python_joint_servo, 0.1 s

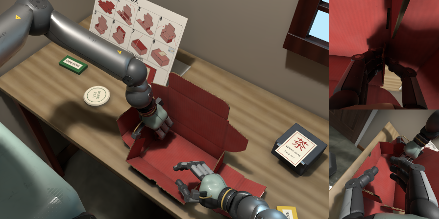R joints 53 59 -92 103 -18 31 80, 445 -82 112, 2 93 -37, 64 27 71, 26, tips 0 -23 145, 23 21 147, 0 21 147, -23 21 147. L joints 86 26 -118 95 -50 -20 67, 568 107 40, 28 -7 -96, 0 100 -7, 0, tips 0 9 144, 23 -8 146, 0 -6 147, -23 -6 147. Torso joints 821. Base. Camera 66 -349 990, 47 41 -78, 65 -76 -1
right.servo_j([0.933, 1.034, -1.598, 1.790, -0.319, 0.536, 1.402])
right.gripper.move(0.026)
right.move_thumb(0.000, -0.023, 0.145)
right.move_index(0.023, 0.021, 0.147)
right.move_middle(0.000, 0.021, 0.147)
right.move_ring(-0.023, 0.021, 0.147)
left.servo_j([1.507, 0.447, -2.058, 1.653, -0.879, -0.341, 1.166])
left.gripper.move(0.000)
left.move_thumb(0.000, 0.009, 0.144)
left.move_index(0.023, -0.008, 0.146)
left.move_middle(0.000, -0.006, 0.147)
left.move_ring(-0.023, -0.006, 0.147)
torso.move(0.821)
base.move(0.000, 0.000, 0.000)

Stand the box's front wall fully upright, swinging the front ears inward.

right.servo_j([0.934, 1.033, -1.598, 1.790, -0.319, 0.534, 1.403])
right.move_index(0.023, 0.022, 0.147)
left.servo_j([1.499, 0.442, -2.062, 1.642, -0.874, -0.336, 1.159])
left.move_thumb(0.000, -0.002, 0.140)
left.move_index(0.023, 0.001, 0.142)
left.move_middle(0.000, 0.004, 0.142)
left.move_ring(-0.023, -0.003, 0.145)
